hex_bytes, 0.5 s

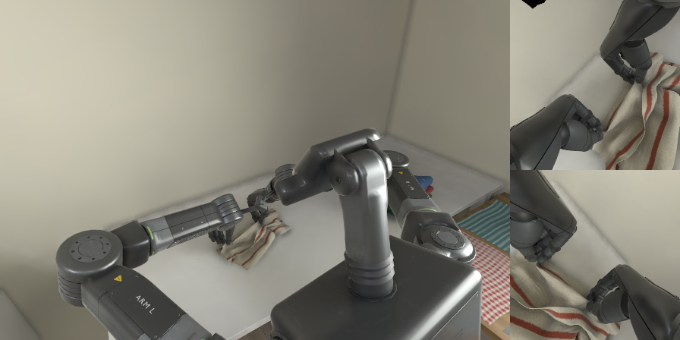R -18 637 745, -2 100 2, -74 -2 67, 0, tips 15 38 125, 21 51 125, 6 50 126, -12 47 122, -28 49 109. L -116 637 657, -1 100 2, 34 2 -94, 0, tips 15 -40 125, 22 -51 126, 2 -48 125, -13 -47 122, -27 -49 109. Base. Camera 675, -2 51 86, 100 5 0

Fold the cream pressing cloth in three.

7F28398BF839802805FFF8008008008008008008008008008008008008008008007E97C88AB7CC8107FEFFF800800800800800800800800800800800800800800800800800800
